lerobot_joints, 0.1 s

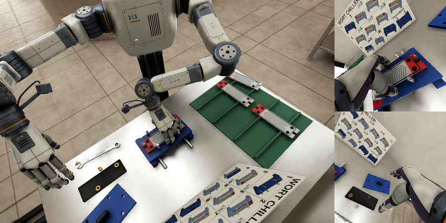R joints 86 61 -66 87 85 -73 3, 624 -349 293, 0 0 -100, 93 37 0, 96, tips 15 -12 123, 21 106 124, 4 106 125, -13 107 122, -28 104 102. L joints 75 7 -95 98 40 -100 112, 506 -53 67, 0 -1 -100, -93 -36 0, 71, tips 15 -4 125, 24 -90 126, 7 -89 126, -10 -41 62, -22 -40 57. Torso joints 744. Base. Camera 875 -59 745, -57 6 -82, 25 96 -10
{"right_j1.pos": 86.0, "right_j2.pos": 60.9, "right_j3.pos": -66.5, "right_j4.pos": 87.2, "right_j5.pos": 84.7, "right_j6.pos": -72.7, "right_j7.pos": 3.3, "right_grip.pos": 100, "right_thumb_x.pos": 15.0, "right_thumb_y.pos": -12.0, "right_thumb_z.pos": 123.1, "right_index_x.pos": 21.1, "right_index_y.pos": 105.6, "right_index_z.pos": 124.2, "right_middle_x.pos": 4.0, "right_middle_y.pos": 106.2, "right_middle_z.pos": 125.3, "right_ring_x.pos": -12.5, "right_ring_y.pos": 106.7, "right_ring_z.pos": 121.6, "right_little_x.pos": -28.1, "right_little_y.pos": 104.4, "right_little_z.pos": 102.2, "left_j1.pos": 74.7, "left_j2.pos": 6.5, "left_j3.pos": -95.1, "left_j4.pos": 97.8, "left_j5.pos": 39.7, "left_j6.pos": -100.1, "left_j7.pos": 112.3, "left_grip.pos": 74, "left_thumb_x.pos": 14.7, "left_thumb_y.pos": -3.6, "left_thumb_z.pos": 124.6, "left_index_x.pos": 24.2, "left_index_y.pos": -89.5, "left_index_z.pos": 125.7, "left_middle_x.pos": 6.8, "left_middle_y.pos": -89.4, "left_middle_z.pos": 125.5, "left_ring_x.pos": -10.4, "left_ring_y.pos": -40.8, "left_ring_z.pos": 62.0, "left_little_x.pos": -22.0, "left_little_y.pos": -40.0, "left_little_z.pos": 56.8, "t1.pos": 744.2, "forward.pos": 0.0, "left.pos": 0.0, "turn_left.pos": 0.0}

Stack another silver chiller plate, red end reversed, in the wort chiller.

{"right_j1.pos": 86.0, "right_j2.pos": 60.9, "right_j3.pos": -66.5, "right_j4.pos": 87.3, "right_j5.pos": 84.7, "right_j6.pos": -72.7, "right_j7.pos": 3.4, "right_grip.pos": 100, "right_thumb_x.pos": 14.9, "right_thumb_y.pos": -11.9, "right_thumb_z.pos": 123.1, "right_index_x.pos": 21.1, "right_index_y.pos": 105.6, "right_index_z.pos": 124.3, "right_middle_x.pos": 3.9, "right_middle_y.pos": 106.2, "right_middle_z.pos": 125.3, "right_ring_x.pos": -12.6, "right_ring_y.pos": 106.7, "right_ring_z.pos": 121.6, "right_little_x.pos": -28.1, "right_little_y.pos": 104.3, "right_little_z.pos": 102.2, "left_j1.pos": 75.8, "left_j2.pos": 6.6, "left_j3.pos": -93.8, "left_j4.pos": 98.7, "left_j5.pos": 40.9, "left_j6.pos": -101.5, "left_j7.pos": 111.8, "left_grip.pos": 73, "left_thumb_x.pos": 14.8, "left_thumb_y.pos": -3.7, "left_thumb_z.pos": 124.7, "left_index_x.pos": 24.2, "left_index_y.pos": -89.7, "left_index_z.pos": 125.7, "left_middle_x.pos": 6.7, "left_middle_y.pos": -90.0, "left_middle_z.pos": 125.6, "left_ring_x.pos": -10.4, "left_ring_y.pos": -40.8, "left_ring_z.pos": 63.9, "left_little_x.pos": -21.8, "left_little_y.pos": -39.8, "left_little_z.pos": 58.6, "t1.pos": 744.3, "forward.pos": -0.1, "left.pos": 0.1, "turn_left.pos": 0.0}
